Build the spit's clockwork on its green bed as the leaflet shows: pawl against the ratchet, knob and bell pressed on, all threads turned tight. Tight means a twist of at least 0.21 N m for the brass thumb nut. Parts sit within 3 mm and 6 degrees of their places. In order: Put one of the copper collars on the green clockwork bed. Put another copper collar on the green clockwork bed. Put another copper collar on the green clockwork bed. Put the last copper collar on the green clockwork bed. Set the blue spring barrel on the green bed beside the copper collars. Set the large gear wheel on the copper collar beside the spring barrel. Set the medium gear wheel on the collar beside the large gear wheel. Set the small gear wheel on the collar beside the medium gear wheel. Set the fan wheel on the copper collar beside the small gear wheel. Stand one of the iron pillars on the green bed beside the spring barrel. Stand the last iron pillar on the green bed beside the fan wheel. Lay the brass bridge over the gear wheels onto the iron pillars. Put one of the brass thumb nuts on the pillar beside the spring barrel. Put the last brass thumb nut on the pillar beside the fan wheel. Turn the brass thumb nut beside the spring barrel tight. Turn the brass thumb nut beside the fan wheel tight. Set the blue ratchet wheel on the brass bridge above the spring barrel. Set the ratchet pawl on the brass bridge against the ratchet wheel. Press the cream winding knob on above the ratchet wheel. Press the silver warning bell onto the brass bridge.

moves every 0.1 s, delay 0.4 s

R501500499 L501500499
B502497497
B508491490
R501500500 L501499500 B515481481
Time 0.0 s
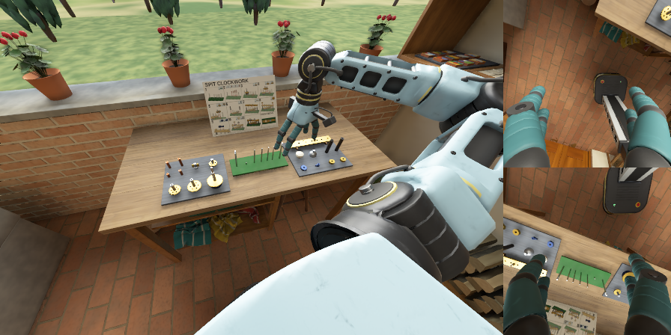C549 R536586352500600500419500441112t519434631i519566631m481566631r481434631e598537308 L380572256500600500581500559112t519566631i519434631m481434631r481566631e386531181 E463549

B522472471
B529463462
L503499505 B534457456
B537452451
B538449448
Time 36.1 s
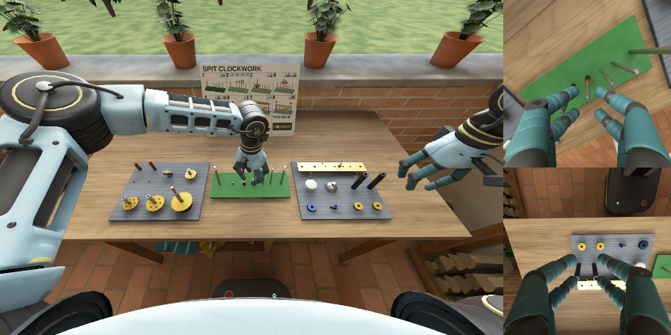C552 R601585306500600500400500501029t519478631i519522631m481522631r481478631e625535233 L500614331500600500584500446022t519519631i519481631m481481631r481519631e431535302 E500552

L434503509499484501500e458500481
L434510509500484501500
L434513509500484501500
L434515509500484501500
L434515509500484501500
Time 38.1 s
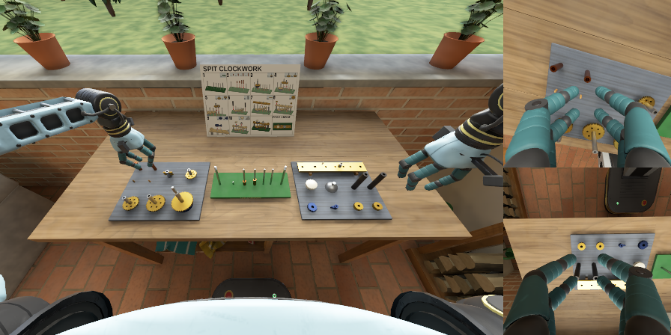C552 R602585306500600500400500501029t519478631i519522631m481522631r481478631e625535233 L402614348501600500596500527022t519519631i519481631m481481631r481519631e385541275 E500552

L499504499
L500502499500500500500
hold
hold
hold
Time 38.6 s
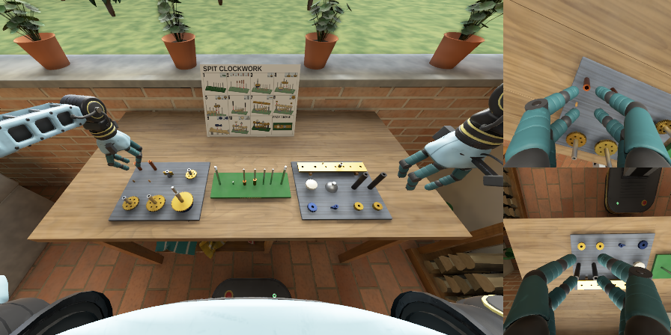C552 R602585306500600500400500501029t519478631i519522631m481522631r481478631e625535233 L390618350500600500593500537022t519519631i519481631m481481631r481519631e385543276 E500552

hold
hold
L501499499
hold
L501499499
L501499499
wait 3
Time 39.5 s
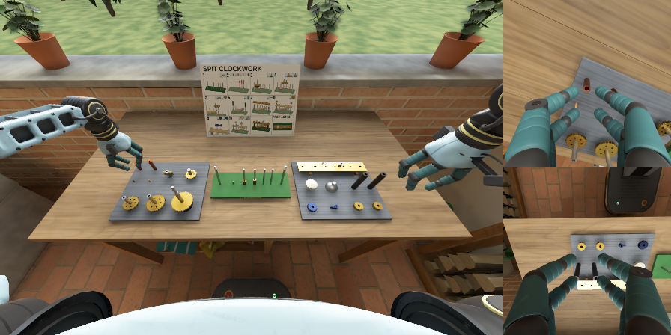C552 R602585306500600500400500501029t519478631i519522631m481522631r481478631e625535234 L390619350500600500593500537022t519519631i519481631m481481631r481519631e385544276 E500552

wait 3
L499504498
L499509498
L499513498
L499514499
L500511499
L500507499
hold
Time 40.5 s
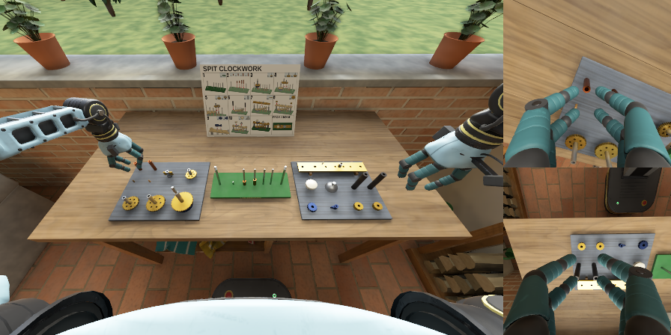C552 R602585306500600500400500501029t519478631i519522631m481522631r481478631e625535234 L390620350500600500593500537022t519519631i519481631m481481631r481519631e385544276 E500552

hold
hold
Lt500494500i500506500m500505500r500495500
L500500499
Lt500494500i500506500m500505500r500494500
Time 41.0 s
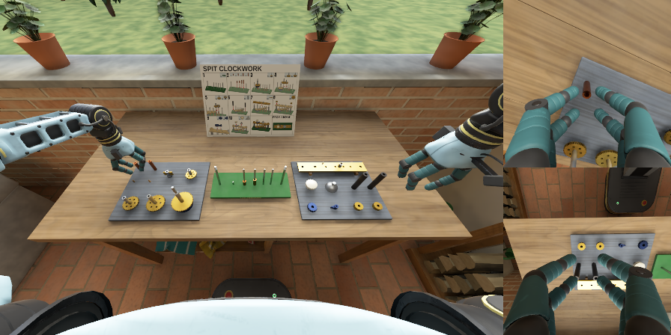C552 R602585306500600500400500501029t519478631i519522631m481522631r481478631e625535233 L390624350500600500593500537022t519519631i519481631m481481631r481519631e385545277 E500552

Lt500494500i500506500m500505500r500494500
Lt500494500i500506500m500505500r500494500
Lt500499500i500501500m500505500r500494500
Lt500500499i500501499m500505500r500494500
Lm500505500r500495500
Lm500505500
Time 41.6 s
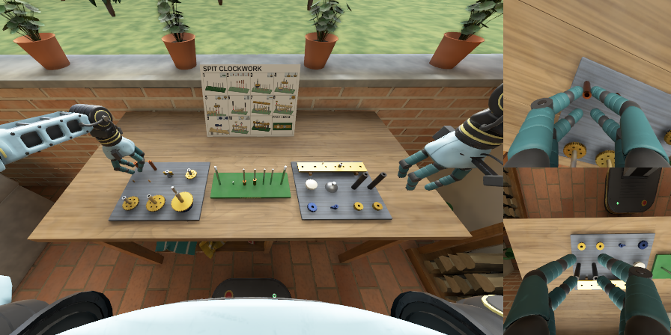C552 R602585306500600500400500501029t519478631i519522631m481522631r481478631e625535234 L390625350500600500593500537008t519512632i519487632m481487631r481512631e385546277 E500552

Lt500496499i500506498m500503499r500497498
Lt500492497i500511496m500507496r500492495
Lt500490496i500515494m500511494r500487493
Lt500490496i500515494m500511494
hold
